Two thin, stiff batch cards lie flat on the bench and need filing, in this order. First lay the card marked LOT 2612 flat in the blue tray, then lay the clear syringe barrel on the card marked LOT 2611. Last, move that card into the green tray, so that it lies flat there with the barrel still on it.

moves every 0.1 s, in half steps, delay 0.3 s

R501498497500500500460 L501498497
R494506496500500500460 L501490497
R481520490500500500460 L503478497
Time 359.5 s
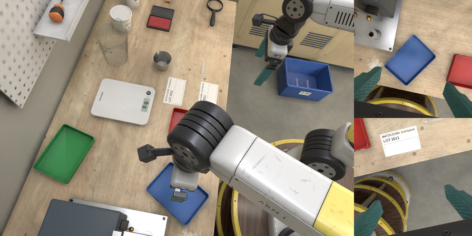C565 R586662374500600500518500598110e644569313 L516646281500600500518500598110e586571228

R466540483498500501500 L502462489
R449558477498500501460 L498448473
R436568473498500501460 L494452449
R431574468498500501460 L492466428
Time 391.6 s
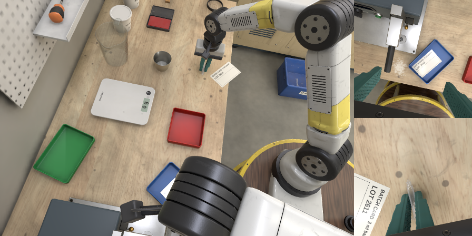C565 R550714409500600500401500517010e595591356 L512631256500600500518500598110e592570219

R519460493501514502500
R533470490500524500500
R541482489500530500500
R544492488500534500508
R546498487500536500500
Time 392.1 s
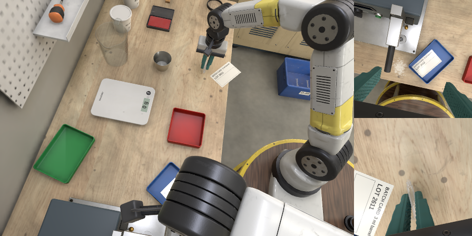C565 R552708408500600500402500522010e598588353 L512631256500600500518500598110e592570219

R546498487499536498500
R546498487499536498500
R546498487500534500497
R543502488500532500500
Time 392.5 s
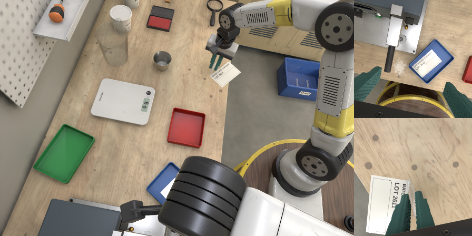C565 R561706406500600500411499545011e602584349 L512631256500600500518500598110e592570219

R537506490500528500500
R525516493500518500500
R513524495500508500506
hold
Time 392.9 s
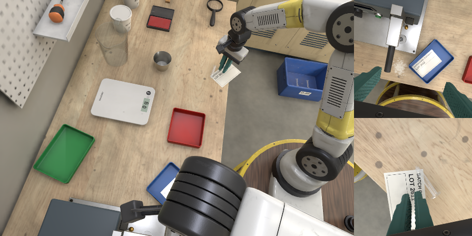C565 R571706404500600500426500567009e606581346 L512631256500600500518500598110e592570219

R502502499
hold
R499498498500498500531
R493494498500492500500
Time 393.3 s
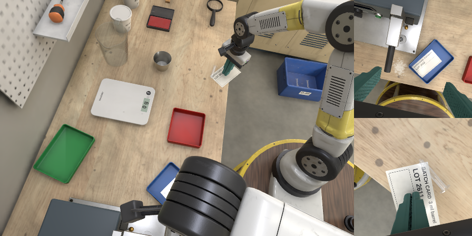C565 R574710403500600500432500573001e606582347 L512631256500600500518500598110e592570219

R485490499500484500500
R479488501500474500500
R474492503500468500500
R470496505500466500500
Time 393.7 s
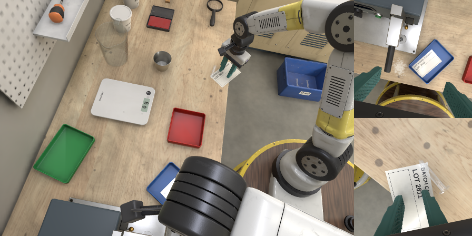C565 R573710403500600500430500571033e606582347 L512631256500600500518500598110e592570219

R469500503500464500500
R470500505501466502500
R476500505501472502500
R484500502500480500500
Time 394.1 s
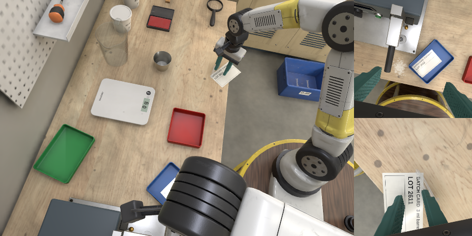C565 R566708405500600500414500551032e604584349 L512631256500600500518500598110e592570219

R489500500500488500500
hold
hold
hold
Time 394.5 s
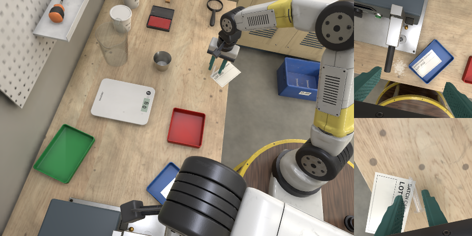C565 R561709406500600500406500535032e602585351 L512631256500600500518500598110e592570219

R504506499500500500497
R504516500500498500496
R504520500
R502516499
R501508497
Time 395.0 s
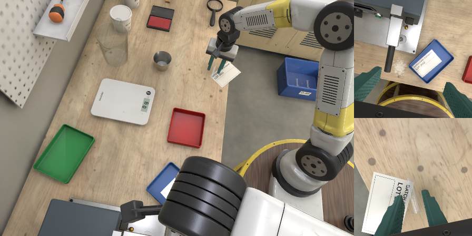C565 R561710406500600500405500533032e602586352 L512631256500600500518500598110e592570219

hold
hold
R501498497
R501498497500500500497
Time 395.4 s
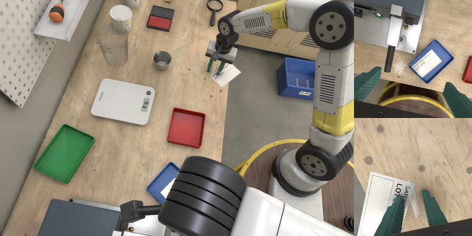C565 R561713406500600500405500532032e601587353 L512631256500600500518500598110e592570219

hold
R501498497500500500497
hold
R501498497503500501497
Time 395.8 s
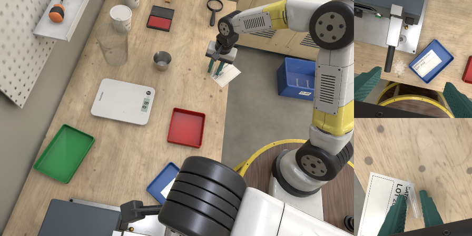C565 R561713406500600500405500532025e601587353 L512631256500600500518500598110e592570219

hold
R502498499500500500497
hold
R502498499500500500497
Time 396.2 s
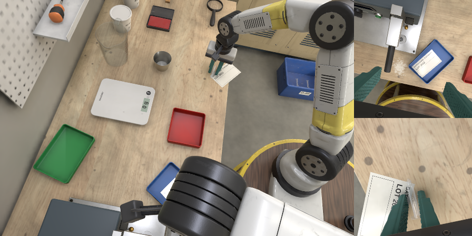C565 R561713406500600500405500532019e601587353 L512631256500600500518500598110e592570219

hold
R503498497500500500497
hold
R501498497500500500497
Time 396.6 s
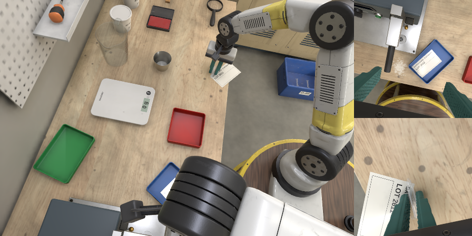C565 R561713406500600500405500532013e601587353 L512631256500600500518500598110e592570219

hold
hold
hold
hold
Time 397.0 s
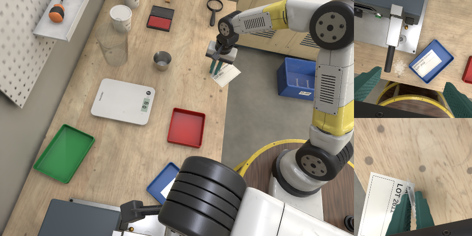C565 R561713406500600500405500532010e601587353 L512631256500600500518500598110e592570219

R503482497
R506470498500504500500
R513474495500514500500
R521486494500522500500
R525494493500528500500
R529498493500532500500
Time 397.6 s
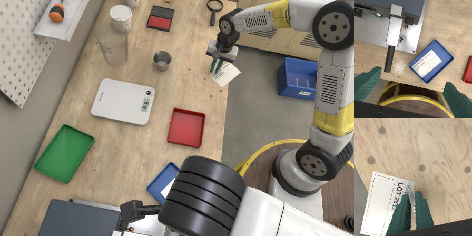C565 R562710406500600500406500534010e603585351 L512631256500600500518500598110e592570219

R531498493500534500500
R531496491500534500500
R527498492500530500500
R523500493500526500500
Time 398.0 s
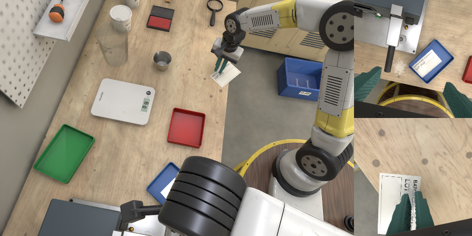C565 R567709405500600500414500552010e604583349 L512631256500600500518500598110e592570219

R518506496500518500500
R511512496500510500500
R506510498
hold
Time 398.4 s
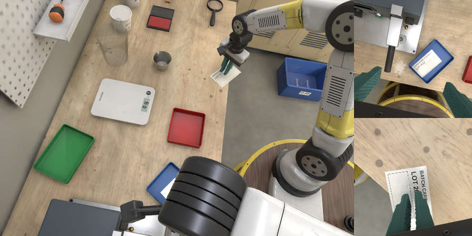C565 R572709404500600500429500570010e606582347 L512631256500600500518500598110e592570219

hold
R501498497
R501500497
R503508497
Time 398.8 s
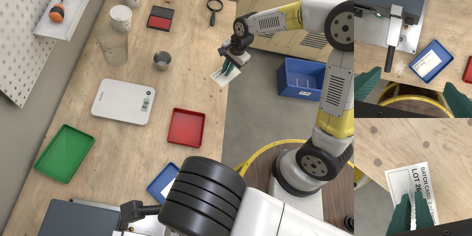C565 R574711404500600500432500573010e606582348 L512631256500600500518500598110e592570219

R503514497500502500516
R503510497
hold
hold
hold
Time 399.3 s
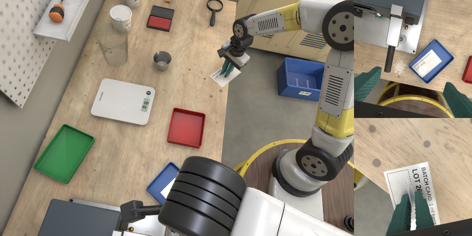C565 R574713403500600500432500574010e605583349 L512631256500600500518500598110e592570219

hold
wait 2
R501480497
R502462499
R506450500497508497500
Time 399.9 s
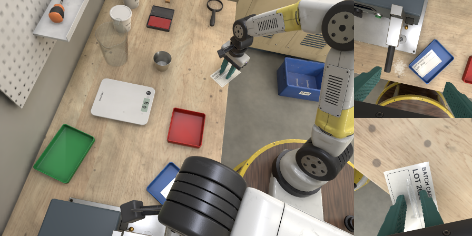C565 R574713403500600500432500574026e605583349 L512631256500600500518500598110e592570219

R511448500491516493500
R515468501488524490500
R516488503482528487500
R515498501481530488500
